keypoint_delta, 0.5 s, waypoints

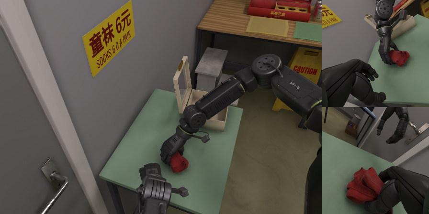R 29 807 557, -1 100 -1, -83 -2 -55, 37, tips 12 11 104, 18 60 105, 3 61 105, -11 58 102, -24 60 92. L -36 728 423, -3 98 18, 16 18 -97, 37, tips 12 -15 105, 18 -64 105, 3 -64 105, -11 -65 102, -23 -66 91. Base. Camera 819, -2 68 73, 100 3 0

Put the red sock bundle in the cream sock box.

R501477499481500487518500512t501513499i500490499m500491499r500491500l501492500 L500500500500501496499499504t500500500i500500500m500500500r500500500l500500500 B500500500
